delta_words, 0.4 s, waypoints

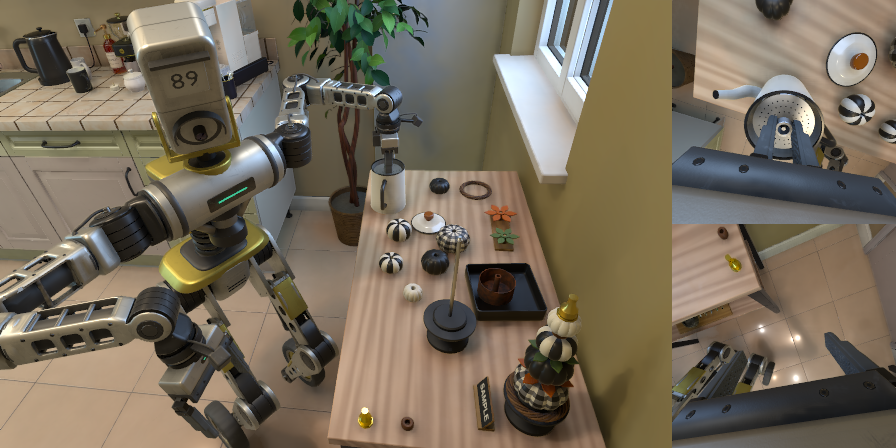R -237 667 392, 29 96 -8, -27 0 -96, 108. L 102 691 1130, 0 100 0, -1 0 -100, 21. Base. Camera 831, -5 62 78, 100 8 0

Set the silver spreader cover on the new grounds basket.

L down 10 tipaway 0 close 21
